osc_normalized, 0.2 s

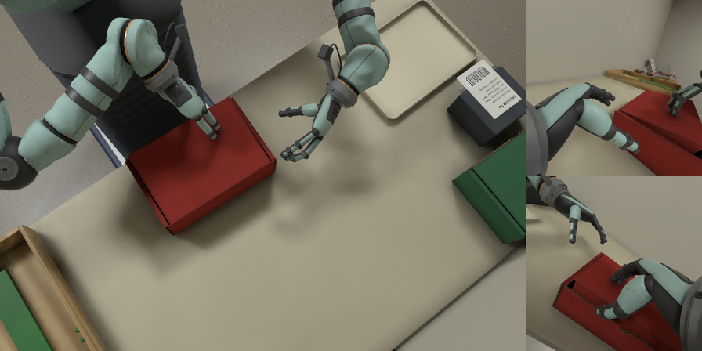R 386 39 104, 17 22 -96, 98 -5 17, 50, tips 12 9 104, 18 69 105, 4 73 105. L 502 143 104, -41 -76 -51, -82 55 -15, 80, tips 13 7 104, 18 -86 105, 3 -85 105. Base. Camera 747 -100 966, -23 18 -96, 59 80 1

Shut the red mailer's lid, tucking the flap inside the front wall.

[-0.003, 0.003, -0.021, -0.057, 0.181, -0.010, -0.21, -0.001, -0.007, -0.001, 0.000, 0.000, 0.000, -0.005, -0.007, 0.001, -0.100, 0.187, 0.222, 0.000, 0.000, 0.000, -0.98, -0.006, -0.001, -0.001, 0.000, 0.000, 0.000, 0.000, 0.000, 0.000, 0.000, 0.000, 0.000]
